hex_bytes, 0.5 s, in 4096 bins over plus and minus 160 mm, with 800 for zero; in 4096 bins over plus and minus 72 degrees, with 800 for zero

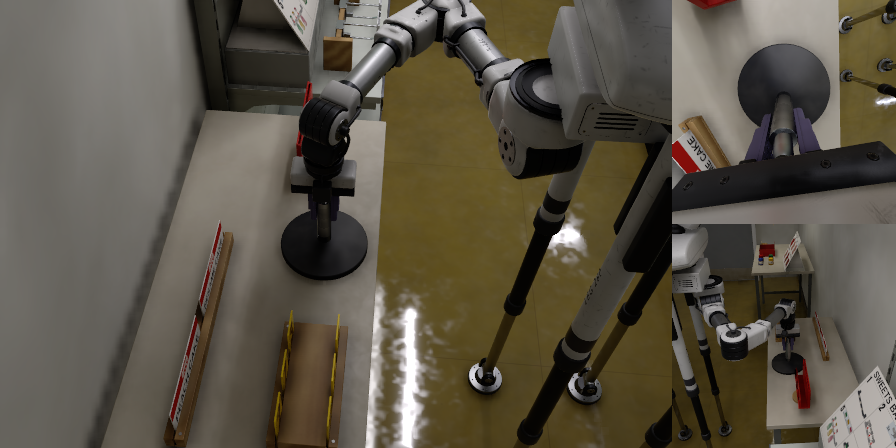R -15 984 847, 0 100 0, 100 0 -8, 26. Base. Camera 1845, 1 77 64, 100 -1 0

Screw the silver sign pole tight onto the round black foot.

80E7FD8027FC801E79D7F800800800
